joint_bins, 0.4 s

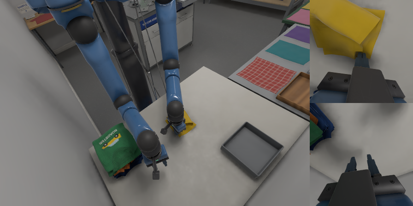R joints 8 17 96 1 -108 -167, 548 -277 91, 10 0 -99, 35 94 4, 35. L joints -39 20 79 0 -99 123, 455 -86 19, 0 -1 -100, 99 -11 0, 1. Torso joints 691. Base. Camera 760 -329 796, -56 28 -78, 61 77 -16

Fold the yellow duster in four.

128 128 128 128 128 128 95 128 128 134 128 122 128 2 128 128 128 128
